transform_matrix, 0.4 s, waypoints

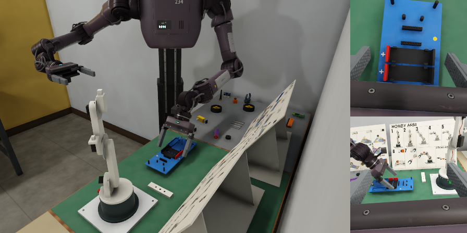R 388 -365 313, 57 81 -10, 82 -58 -1, 110. L 499 -22 48, 45 -35 -82, -61 -79 0, 110. Base. Camera 1197 -55 546, -89 6 -45, 7 100 0
right matrix: 0.065 0.817 0.572 0.388 0.075 -0.576 0.814 -0.365 0.995 -0.010 -0.099 0.313; gripper: 0.110
left matrix: 0.648 -0.612 0.453 0.499 -0.502 -0.791 -0.350 -0.022 0.573 0.000 -0.820 0.048; gripper: 0.110
base: 0.000 0.000 0.000

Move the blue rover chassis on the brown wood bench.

right matrix: 0.064 0.818 0.572 0.389 0.076 -0.576 0.814 -0.366 0.995 -0.009 -0.099 0.313
left matrix: 0.648 -0.612 0.453 0.514 -0.502 -0.791 -0.350 -0.038 0.573 -0.001 -0.820 0.022
base: 0.000 0.000 -0.001
